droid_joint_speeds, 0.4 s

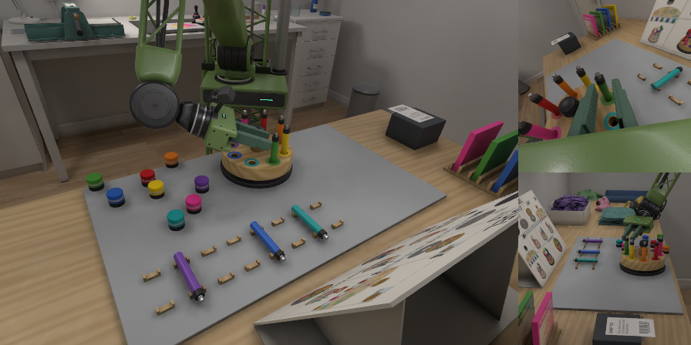R joints 7 44 107 67 80 30, 800 130 118, -14 93 -33, 99 14 -2, 25. Torso joints 575. Base. Camera 1386 93 442, -82 3 -57, -1 100 6

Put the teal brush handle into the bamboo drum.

[-0.06, -0.10, -0.12, -0.14, -0.44, 0.64, 0.76, 0.000, 0.000, 0.000, 0.000]
